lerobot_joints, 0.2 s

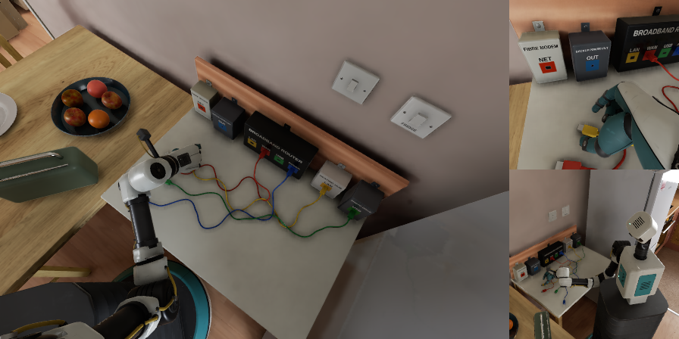R joints 5 10 100 -27 -70 100, 497 -378 42, 56 6 -82, 11 -99 0, 28, tips 15 18 125, 15 77 126, 6 43 74, -10 41 66, -22 39 59. Torso joints 353. Base. Camera 66 -440 787, 38 -17 -91, -27 -96 7
{"j1.pos": 5.1, "j2.pos": 10.1, "j3.pos": 99.7, "j4.pos": -26.7, "j5.pos": -69.9, "j6.pos": 99.7, "grip.pos": 29, "thumb_x.pos": 14.7, "thumb_y.pos": 17.6, "thumb_z.pos": 124.9, "index_x.pos": 15.1, "index_y.pos": 77.0, "index_z.pos": 125.6, "middle_x.pos": 6.4, "middle_y.pos": 43.4, "middle_z.pos": 74.0, "ring_x.pos": -10.1, "ring_y.pos": 40.7, "ring_z.pos": 65.7, "little_x.pos": -21.6, "little_y.pos": 38.9, "little_z.pos": 59.5, "t1.pos": 353.1, "forward.pos": 0.0, "left.pos": 0.0, "turn_left.pos": 0.0}

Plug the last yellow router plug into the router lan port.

{"j1.pos": 4.4, "j2.pos": 9.9, "j3.pos": 96.9, "j4.pos": -27.6, "j5.pos": -66.5, "j6.pos": 101.8, "grip.pos": 22, "thumb_x.pos": 14.7, "thumb_y.pos": 23.3, "thumb_z.pos": 124.9, "index_x.pos": 15.1, "index_y.pos": 71.7, "index_z.pos": 125.6, "middle_x.pos": 6.4, "middle_y.pos": 43.5, "middle_z.pos": 73.5, "ring_x.pos": -10.2, "ring_y.pos": 40.8, "ring_z.pos": 65.9, "little_x.pos": -21.1, "little_y.pos": 38.9, "little_z.pos": 58.6, "t1.pos": 353.1, "forward.pos": 0.0, "left.pos": 0.1, "turn_left.pos": 0.0}
